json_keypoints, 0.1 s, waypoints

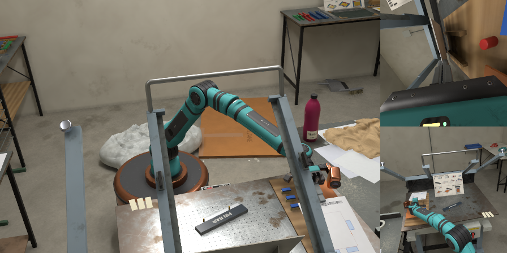R 1146 -86 94, 82 -52 -24, -20 13 -97, 0. Base. Camera 1736 -1172 1090, -67 55 -49, 66 75 -6
{"arm": {"points": [1047.8, -22.8, 123.5, 1147.8, -87.0, 104.4, 1143.6, -84.4, 84.5]}, "base": [0.0, 0.0, 0.000]}

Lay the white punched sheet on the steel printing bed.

{"arm": {"points": [1007.3, -13.0, 158.2, 1111.6, -67.9, 133.3, 1106.0, -65.3, 113.1]}}
